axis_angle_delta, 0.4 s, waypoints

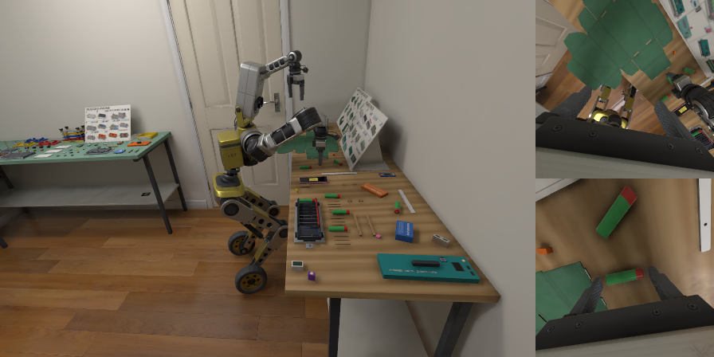R 400 -163 25, -1 0 -100, -46 -89 0, 80. L 358 80 328, 0 0 -100, 21 -98 0, 110. Base. Camera -164 -1367 612, 18 87 -46, 96 -25 -9

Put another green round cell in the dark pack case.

right position: -0.1 0.0 -0.1; gripper: 4.0
base: 0.0 0.0 0.0
